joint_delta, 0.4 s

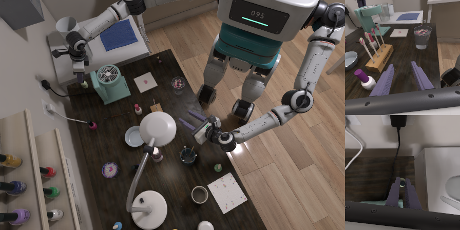R joints 70 59 -67 40 -111 69 31, 546 -690 81, 22 -26 -94, -76 -64 0, 14. L joints 62 7 -78 47 -53 67 -92, 487 -118 52, -30 -81 -50, -94 34 0, 50. Torso joints 323. Base. Camera 858 41 994, -34 -21 -91, -46 89 -4

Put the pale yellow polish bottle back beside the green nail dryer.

R500500500501500501501520 B500500500
